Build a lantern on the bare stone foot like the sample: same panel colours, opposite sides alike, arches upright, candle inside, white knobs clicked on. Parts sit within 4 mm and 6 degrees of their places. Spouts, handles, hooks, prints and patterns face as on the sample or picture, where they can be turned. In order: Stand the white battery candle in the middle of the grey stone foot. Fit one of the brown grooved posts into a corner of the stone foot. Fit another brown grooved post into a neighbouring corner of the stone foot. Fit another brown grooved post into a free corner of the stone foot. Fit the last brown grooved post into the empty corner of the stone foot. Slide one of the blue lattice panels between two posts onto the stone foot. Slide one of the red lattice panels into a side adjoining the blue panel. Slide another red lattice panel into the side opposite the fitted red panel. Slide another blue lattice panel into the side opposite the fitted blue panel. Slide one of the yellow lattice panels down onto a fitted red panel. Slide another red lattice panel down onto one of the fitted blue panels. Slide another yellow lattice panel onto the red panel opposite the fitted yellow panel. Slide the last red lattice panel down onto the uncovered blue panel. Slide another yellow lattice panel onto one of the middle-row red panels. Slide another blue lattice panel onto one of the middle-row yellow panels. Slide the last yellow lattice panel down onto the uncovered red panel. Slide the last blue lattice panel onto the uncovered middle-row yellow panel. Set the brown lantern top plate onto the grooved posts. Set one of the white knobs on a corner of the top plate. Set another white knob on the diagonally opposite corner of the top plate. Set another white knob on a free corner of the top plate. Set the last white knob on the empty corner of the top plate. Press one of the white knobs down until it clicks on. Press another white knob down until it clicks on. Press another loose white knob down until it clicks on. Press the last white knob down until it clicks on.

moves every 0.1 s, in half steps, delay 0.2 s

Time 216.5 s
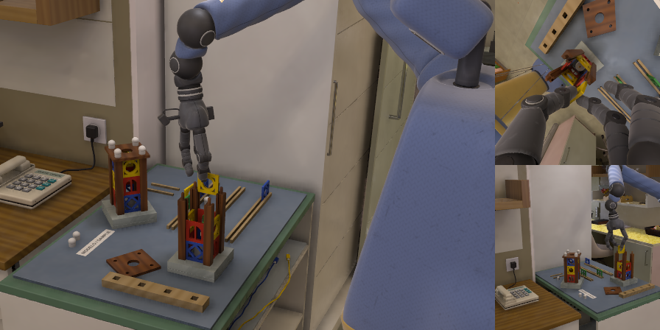C522 R477664635516597483469522593022t500488678i515557678m485508676e561543688

R500508500489504505500
R500514500491504505500
R501516499
R500522494
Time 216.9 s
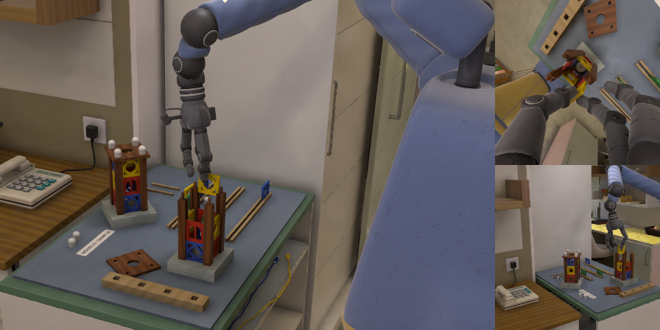C522 R477665635514597479470525592022t500488678i515557678m485508676e564546691

R499528493503498500500
R499530496506498497500e475506488
R500528497507498496500
R500522497507498496500
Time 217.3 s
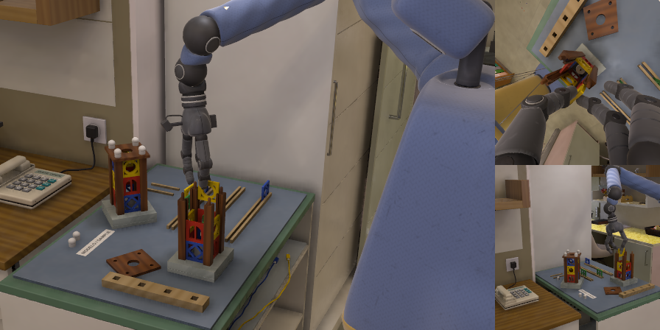C522 R477670635513597478470525592022t500488678i515557678m485508676e563549693

R500516497506500497500
R500506497504500499500
hold
hold
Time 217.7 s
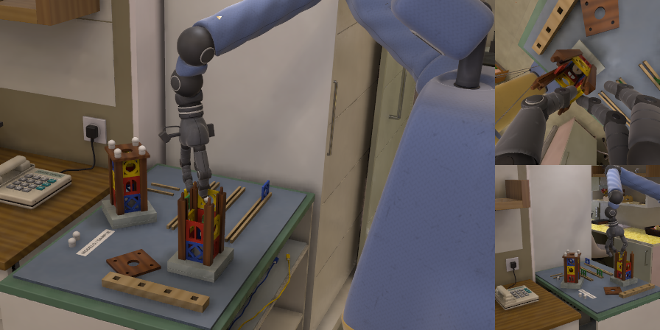C522 R477676635516597482470522593022t500488678i515557678m485508676e558549690

hold
R500498497t500497500m500512501
Rt500495500m500511500
Rt500494500m500510499
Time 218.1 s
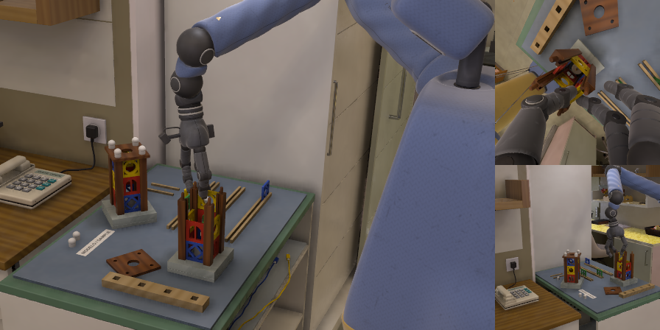C522 R477676635516597483469521593022t500488678i515557678m485508676e558549690

Rt500498500m500509501
Rt500501499m500504502
Rt500503499m500501502
hold
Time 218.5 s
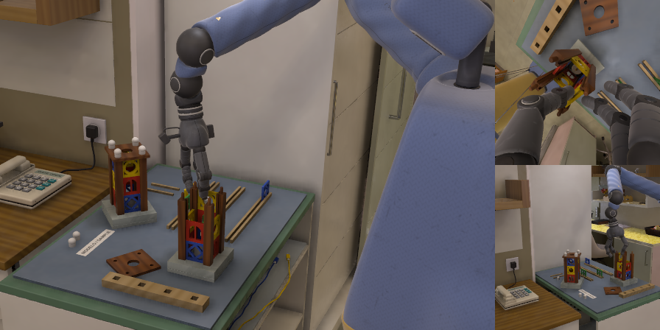C522 R477676636516597483469521593033t500483678i515557678m485520676e558549690

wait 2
R500494497
R502488496
R500480494
R500470497
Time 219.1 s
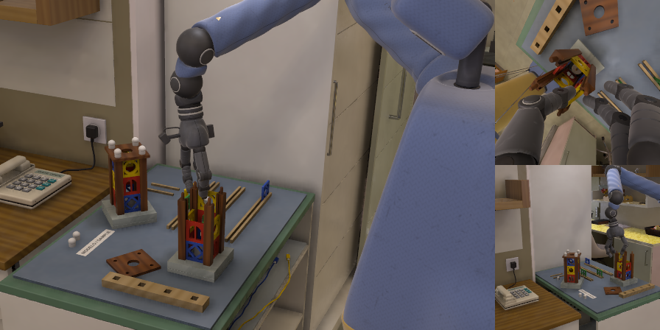C522 R477676636516597483469521593030t500486677i515557678m485521678e558549690

R501450499
R501436504500504500500
R502456534503520500500
R502492569504536499500
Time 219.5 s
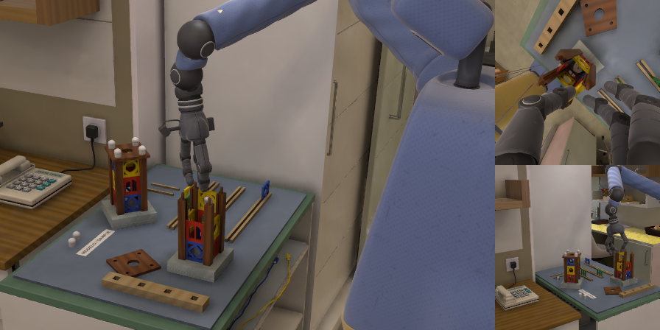C522 R477669635516597483469521593030t500486677i515557678m485521678e560546689

R504522598504548499500
R504540609506556497500e541542544
R504546609506558497500e540546542
R502546608506558500500e538552541
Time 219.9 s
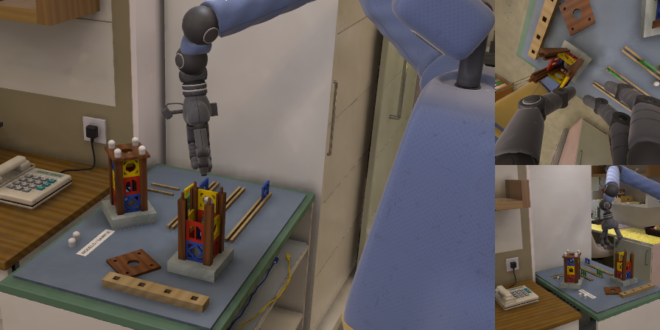C522 R477666649512598482492519598030t500486677i515557678m485521678e568547694

R504546609504558499500e540554539
R504546609504556499500e536554535
R505546611503558500500e534554534
R505548611501558499500
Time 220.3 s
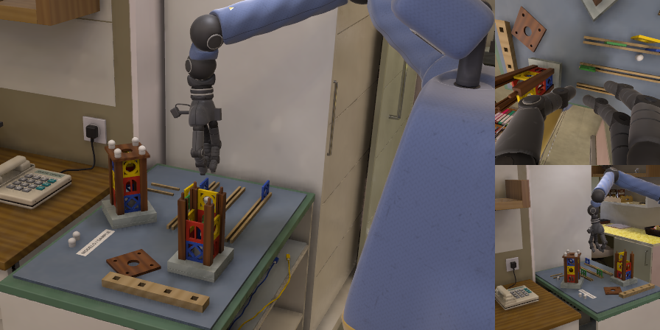C522 R478677673506598481534516593030t500486677i515557678m485521678e577557703

R505546611501558499500
R504546609500556500500
R502544605499554499500
R503542596499550499500
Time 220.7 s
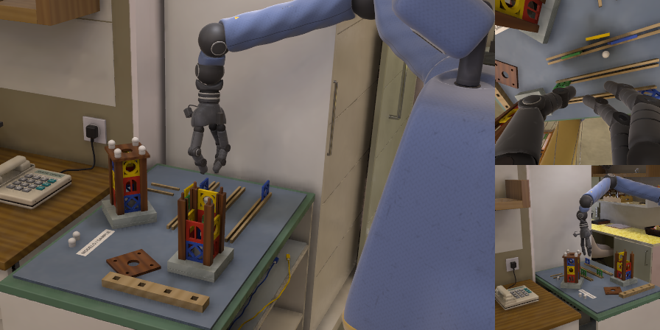C522 R478687698499598480570515570030t500486677i515557678m485521678e584568709

R501544574500540500500
R501544548500528500500
R501536524500514500500
R498524507
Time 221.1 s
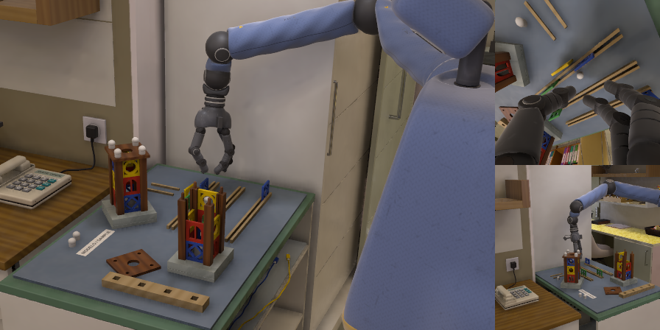C522 R479698718494598479591514540030t500486677i515557678m485521678e587578713

R500512497
R499502496
R500496497501502501500
hold
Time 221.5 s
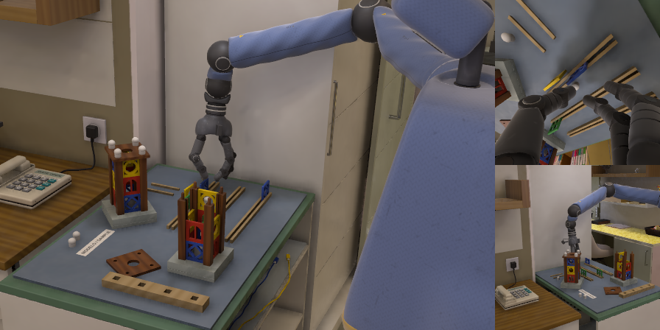C522 R479704722493598479593514534030t500486677i515557678m485521678e587583714

hold
hold
hold
R496498504
R491500514
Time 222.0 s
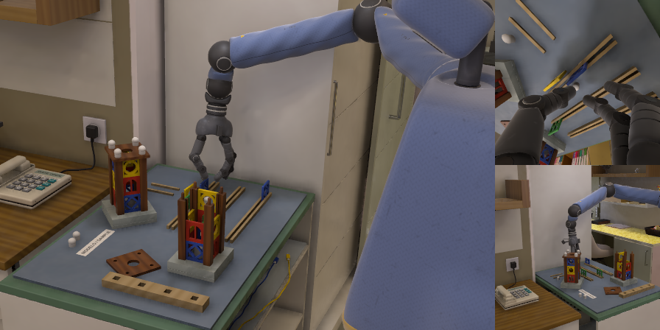C522 R479704722492598480593515533030t500486677i515557678m485521678e588583714

R485502528
R482506533e459506489
R487516524e468512492
R494524511
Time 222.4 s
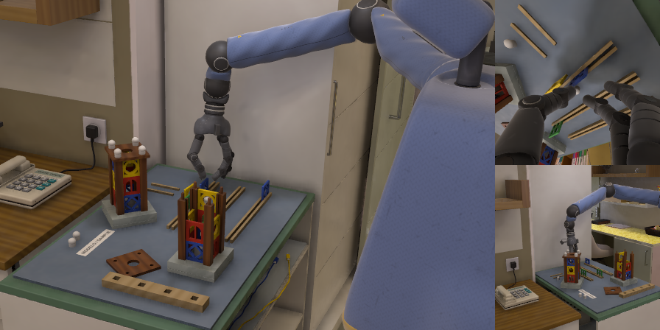C522 R477705724492598480593515534030t500486677i515557678m485521678e585584713

R503524503
R506518497
hold
R502500496
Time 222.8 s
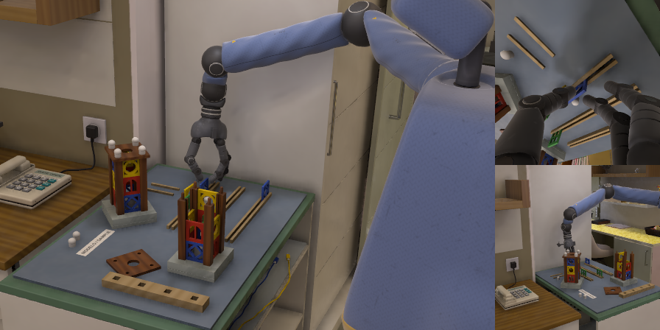C522 R475710729492598479593515533030t500486677i515557678m485521678e581586712

hold
hold
hold
Rt500502500m500488499
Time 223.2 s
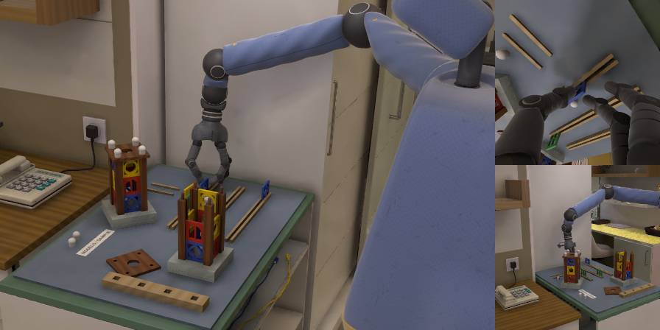C522 R475711729492598480593515533030t500486677i515557678m485521678e581587713

hold
hold
Rm500495499
hold
Rt500501500m500496499
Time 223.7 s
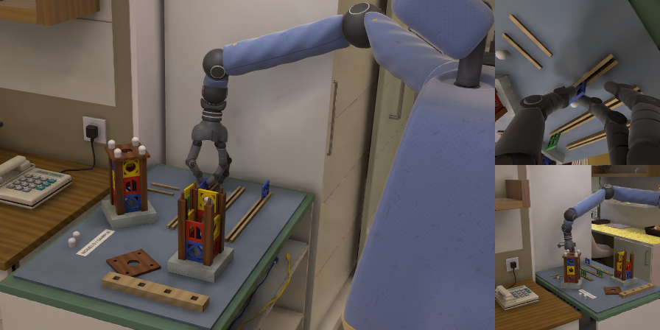C522 R476711729492598480593515533024t500487677i515557678m485510677e581587713

Rm500495499
Rt500502499m500495498
Rt500503498m500495498
Rt500504498
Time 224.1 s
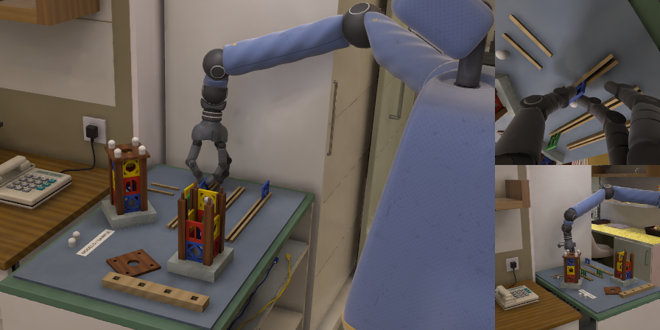C522 R476711729492598480593515533023t500487677i515557678m485509677e581587713

hold
hold
R500484497
R502468496
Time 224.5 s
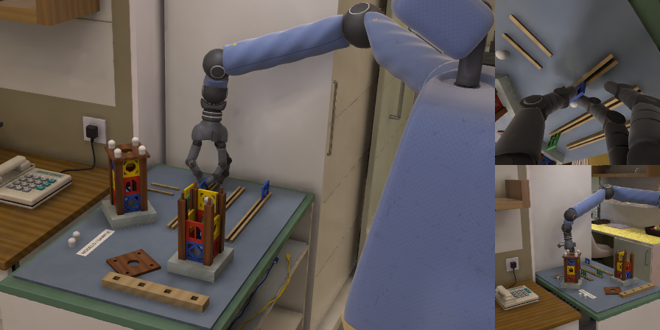C522 R476711729492598480593515533022t500488676i515557678m485508677e581587713

R503442489
R504424477
R509416448
R512420420
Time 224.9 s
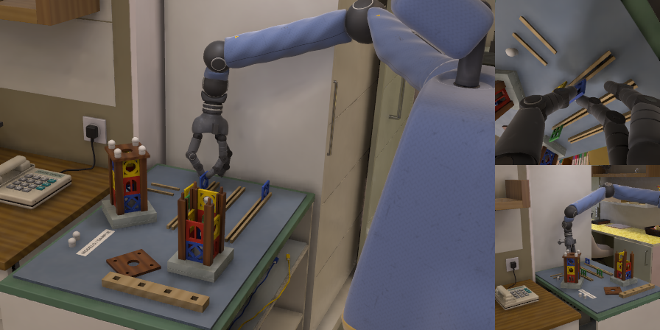C522 R476703728492598480593515533022t500488676i515557678m485508677e583584713

R517428399
R519438386e526468498
R519442380
R519442380
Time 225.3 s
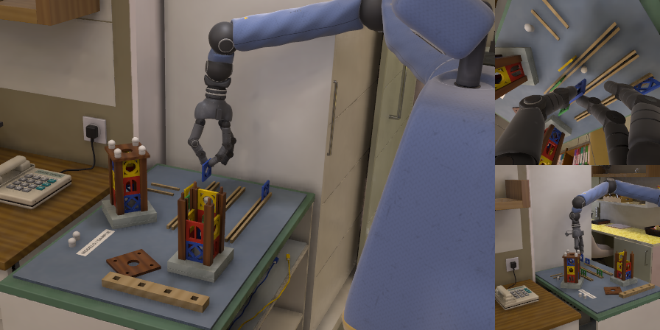C522 R479687711491598481593515533022t500488676i515557678m485508677e591575713

R519442380
R518442382
R519442380497500497500
R518442382e496470490
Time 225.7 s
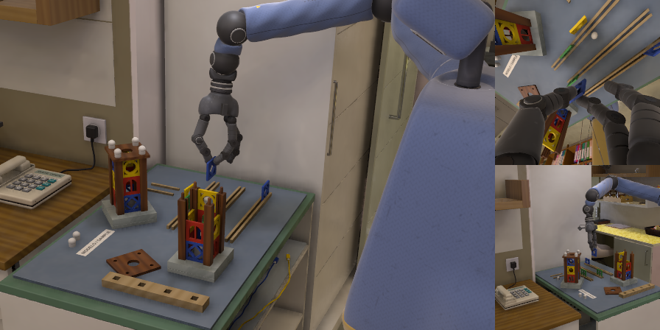C522 R483675686491598481593515533022t500488676i515557678m485508677e597569713

R518442379
R518442379
R519442380
R519442380e482468484
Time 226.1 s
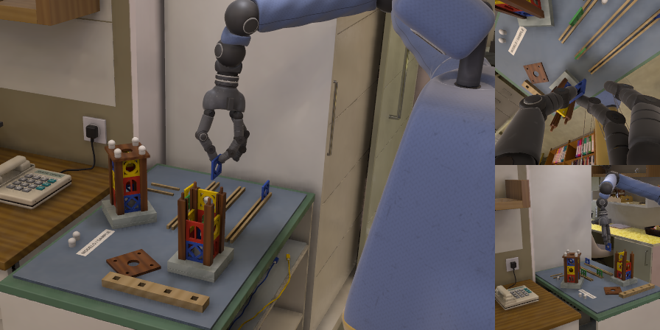C522 R487663661492598481593514533022t500488676i515557678m485508677e597562710

R519444380e475466479
R518452382e472470479
R514486401
R509518428
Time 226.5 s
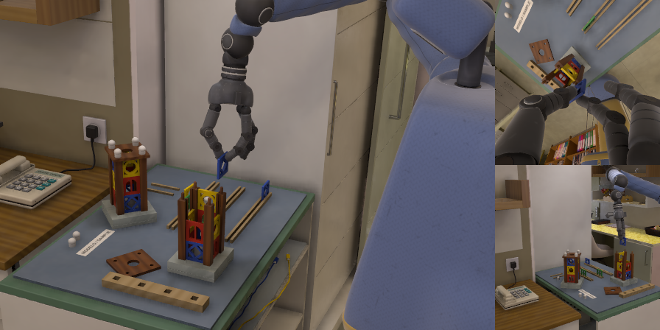C522 R491652637492598481593514533022t500488676i515557678m485508677e593554706

R505534462
R503528483
R502514493
R500504494
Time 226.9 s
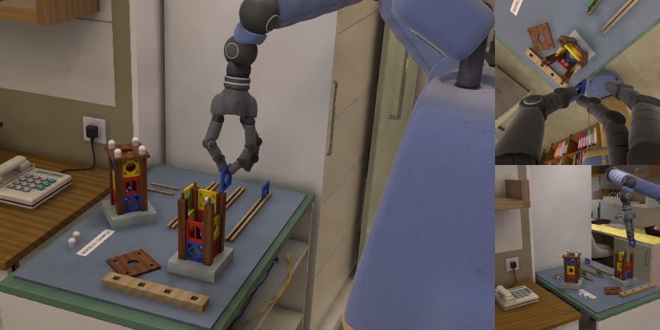C522 R493655625492598481593514533022t500488676i515557678m485508677e587554704

hold
hold
hold
hold
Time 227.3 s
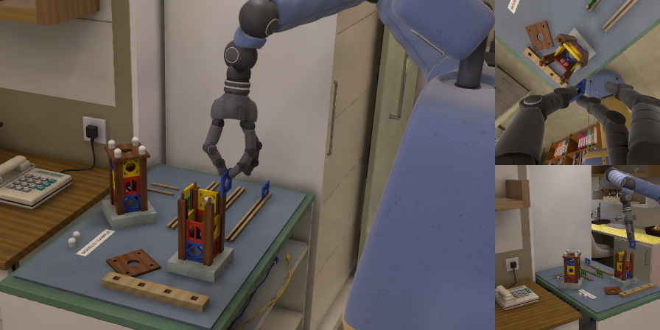C522 R493657624492598480593514533022t500488676i515557678m485508677e586555705

R494496500504502499500
R487492501507502496500
R477490502511502495500
R470494503514504495500
R474508505
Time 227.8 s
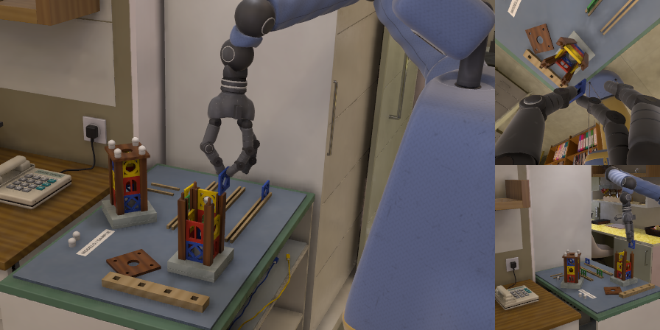C522 R491656625494598483594511533022t500488676i515557678m485508677e583554703

R484520504
R496524504e494510503
R500520500e496506501
R502514496e498510504
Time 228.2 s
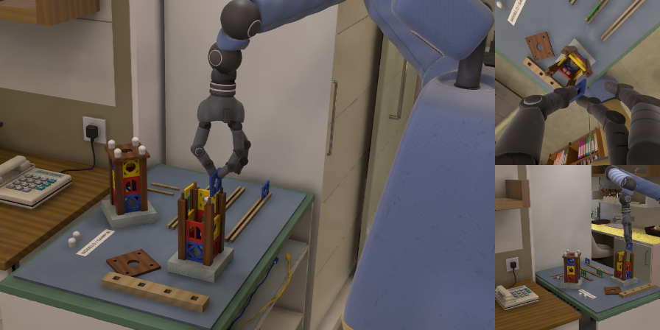C522 R486658627496599489595507532022t500488676i515557678m485508677e576552700

R500510494e497514506
R500506497
R500502497497500503500
R503506503489500505500
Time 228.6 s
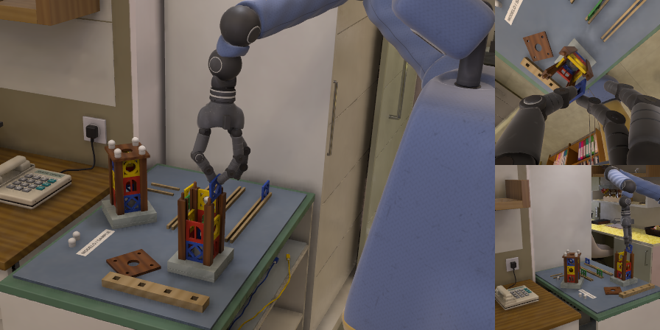C522 R486662627496599489595508532022t500488676i515557678m485508677e575553700

R505508509483500508500
R504506507487500507500
R501500501494500503500
hold
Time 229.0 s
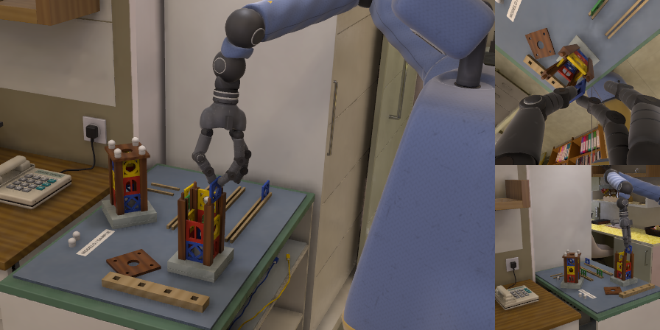C522 R487664628492598481594514531022t500488676i515557678m485508677e580558705

hold
hold
hold
hold
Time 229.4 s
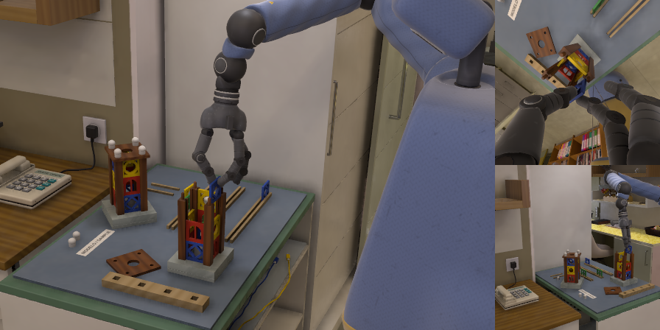C522 R486664628492597479594515531022t500488676i515557678m485508677e582560706

R503498497
hold
hold
R500498497
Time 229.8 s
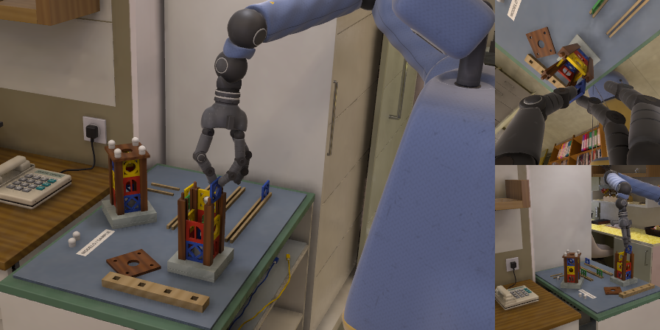C522 R487664628492597479594515531022t500488676i515557678m485508677e583560706

hold
R500500497499502501500
R500504497
R501512499499502501500
R501522499
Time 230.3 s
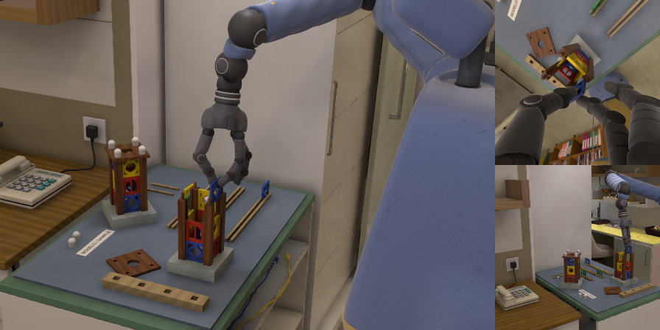C522 R487665628491597479594515530022t500488676i515557678m485508677e583560706

R500530497
R499536496501496499500
R497536497501494499500
R497530497501494499500e487512498
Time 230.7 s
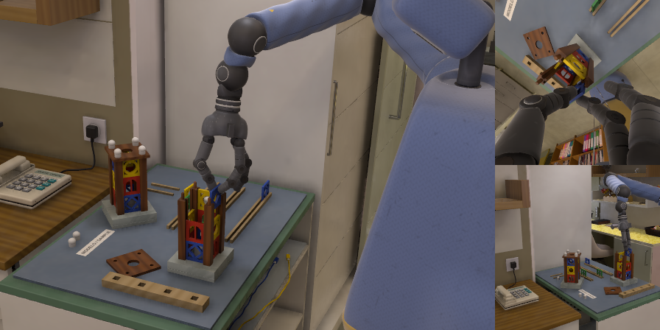C522 R487670628491597478594516529022t500488676i515557678m485508677e583564707

R499518499501494499500
hold
hold
hold
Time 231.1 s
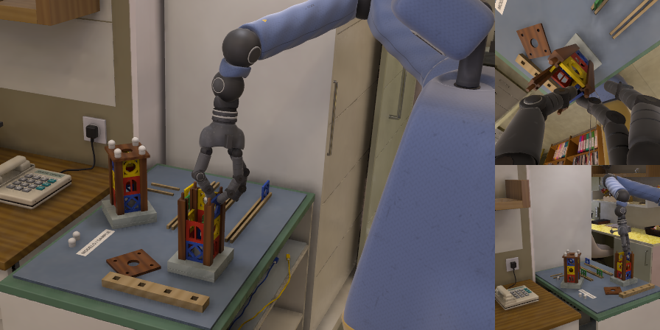C522 R486676628493597478593514534022t500488676i515557678m485508677e579566707

hold
hold
R499498496
hold
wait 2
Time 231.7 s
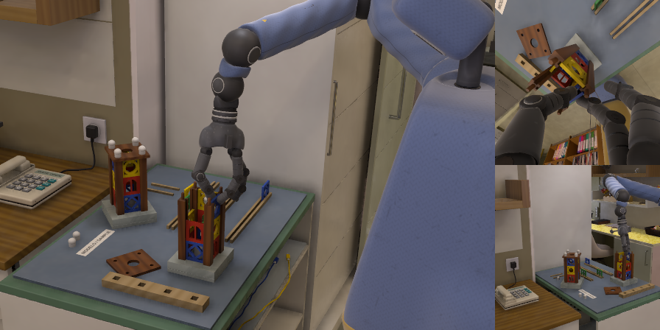C522 R486676628493597479593514534022t500488676i515557678m485508677e579566707

Rt500496501m500512501
Rt500494501m500510500
Rt500493501m500509499
Rt500498500m500509500
Rt500502499m500505501
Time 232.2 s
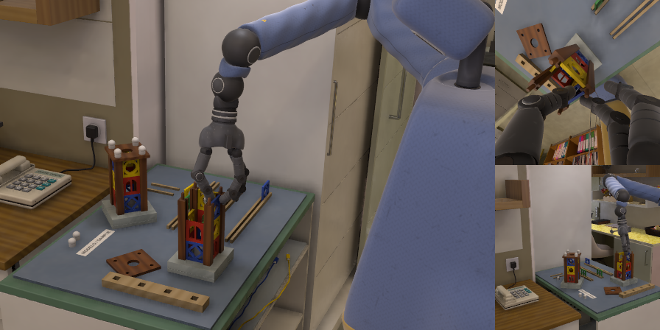C522 R486676628493597479593514534030t500484677i515557678m485516677e579566707

Rt500504500m500502502
Rt500503500
hold
hold
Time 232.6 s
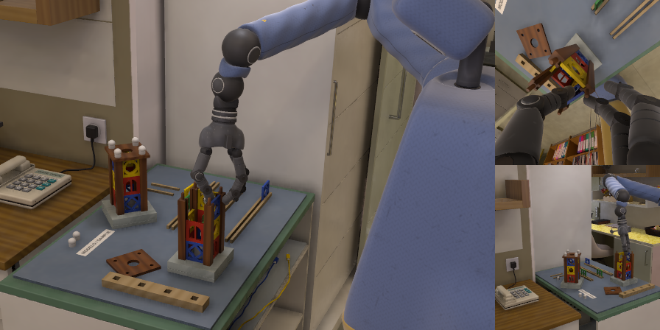C522 R486676628493597479593514534031t500485677i515557678m485521678e579566707

hold
R500494497
R499488496
R499480496
R500472497
R501452499
